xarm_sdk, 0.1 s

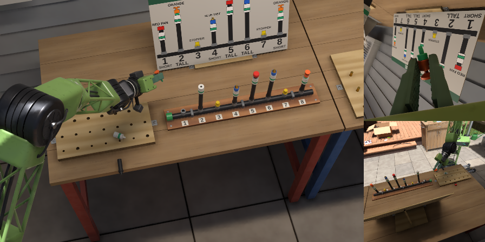R 1062 -171 208, 82 -35 -46, 2 81 -59, 15. Base. Camera 92 -615 1736, 47 18 -87, 33 -94 -1
arm.set_servo_cartesian([1061.7, -171.0, 208.3, -127.6, 41.7, -140.5])
arm.set_gripper_position(126)
base.move(0.0, 0.0, 0.0)

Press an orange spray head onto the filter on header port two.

arm.set_servo_cartesian([1067.4, -210.0, 222.7, -130.4, 50.7, -153.1])
arm.set_gripper_position(0)
base.move(0.0, -0.1, 0.0)
